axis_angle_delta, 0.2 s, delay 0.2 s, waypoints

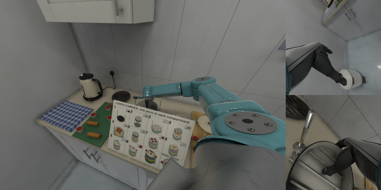R 498 -483 76, -4 3 -100, 53 -85 -5, 77, tips 16 0 125, 24 92 126, 7 92 126. L 219 585 98, 7 18 -98, -91 42 1, 72, tips 15 12 123, 15 -105 124, 6 -43 74. Base. Head -43 38. Camera 109 -59 631, 58 -54 -61, -68 -73 0

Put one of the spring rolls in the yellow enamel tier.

right position: 0.0 0.0 2.0; rotation: -0.96 -0.25 -0.12 0.8; gripper: 7.8; thumb: -0.1 0.1 0.0; index: 0.0 0.0 0.0; middle: 0.0 0.1 0.0
left position: 0.0 0.1 0.0; thumb: 0.0 0.0 0.0; index: 0.0 0.1 0.0; middle: 0.0 0.0 -0.1
base: 0.0 0.0 0.0
